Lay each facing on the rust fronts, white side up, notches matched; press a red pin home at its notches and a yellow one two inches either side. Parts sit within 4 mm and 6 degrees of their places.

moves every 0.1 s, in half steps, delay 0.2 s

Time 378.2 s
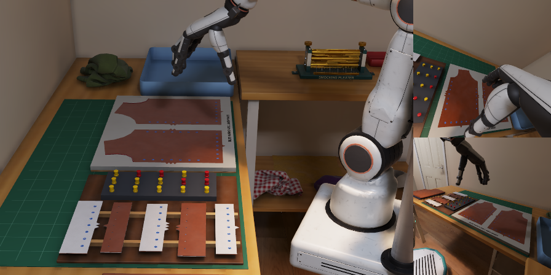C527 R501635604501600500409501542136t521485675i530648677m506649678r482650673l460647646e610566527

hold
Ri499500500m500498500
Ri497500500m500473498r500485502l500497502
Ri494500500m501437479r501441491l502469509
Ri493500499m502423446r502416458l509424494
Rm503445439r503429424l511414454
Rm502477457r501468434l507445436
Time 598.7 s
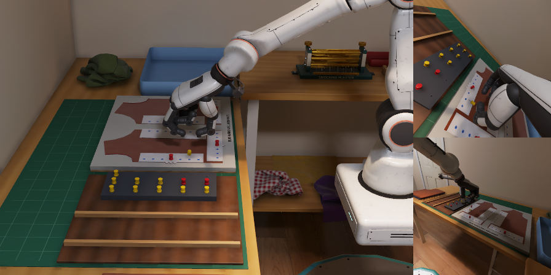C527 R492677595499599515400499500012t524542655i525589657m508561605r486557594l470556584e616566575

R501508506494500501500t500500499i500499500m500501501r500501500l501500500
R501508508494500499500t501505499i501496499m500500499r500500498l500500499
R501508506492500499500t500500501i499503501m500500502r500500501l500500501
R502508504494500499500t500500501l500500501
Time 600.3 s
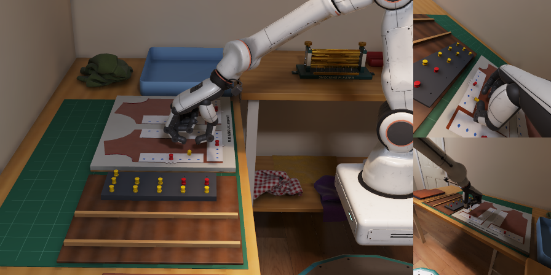C527 R493685598500600500400500500009t524545654i525589656m509562605r486557594l470556585e610567578

R500504500
R502502500
R502502500
hold
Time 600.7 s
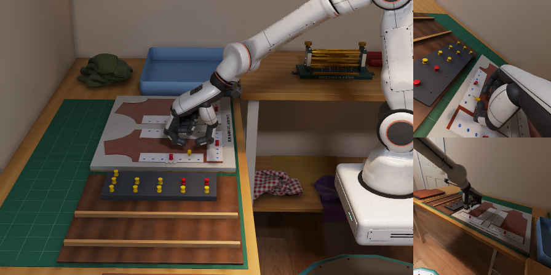C527 R493686598500600500400500500009t524545654i525589656m509562605r486557594l470556585e610567578

hold
hold
R500500500
R498504500
R496508500
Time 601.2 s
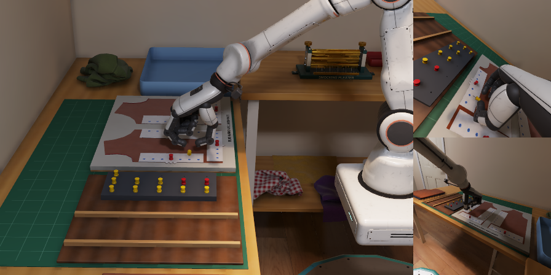C527 R493687598500600500400500500009t524545654i525589656m509562605r486557594l470556585e609567578

R496510500500498498500
R496508500
R498508500
R500508500
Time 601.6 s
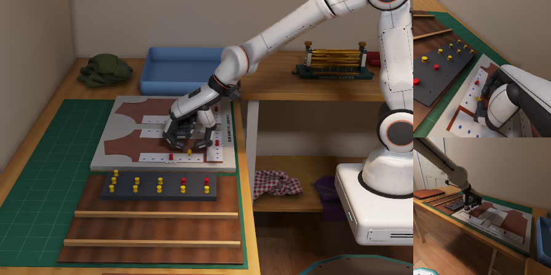C527 R492689597501600500400501500009t524545654i525589656m509562605r486557594l470556585e607568579

R500510500
R500510500
R502510500
R502508500
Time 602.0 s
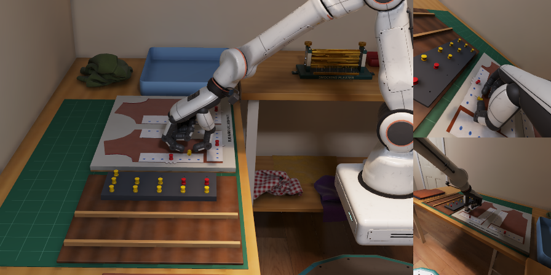C527 R491692597501600500400501500009t524545654i525589656m509562605r486557594l470556585e605568579

R502506500
R502508500
R502508500
R502498500i500500501
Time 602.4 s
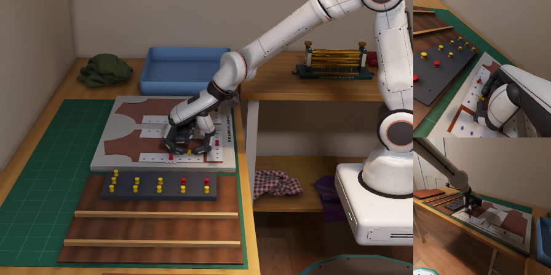C527 R491693597501600500400501500009t524545654i525588656m509562605r486557594l470556585e604569580

hold
hold
hold
hold
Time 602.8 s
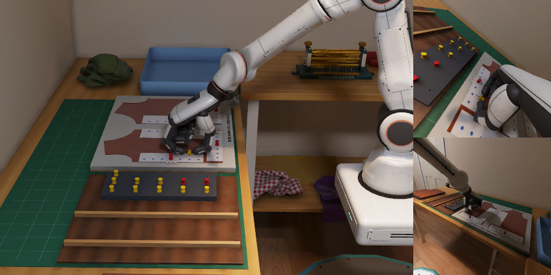C527 R491693597501600500400501500009t524545654i525588656m509562605r486557594l470556585e605569580

hold
R502502500t500501500i500499500
Rt500505500i500495500
R502502500
hold
Rt500503500i501496500
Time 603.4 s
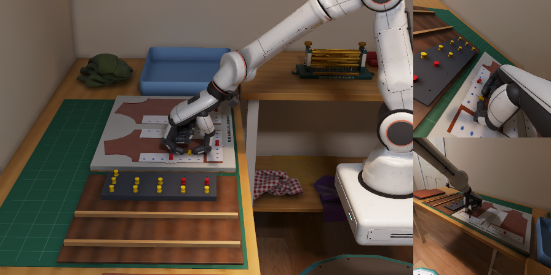C527 R491693597501600500400501500005t524547654i525586656m509561605r486557594l470556585e604569580

Ri501496500
Rt500502500i500496500
Rt500503500i500496501
Rt500499500i499501501
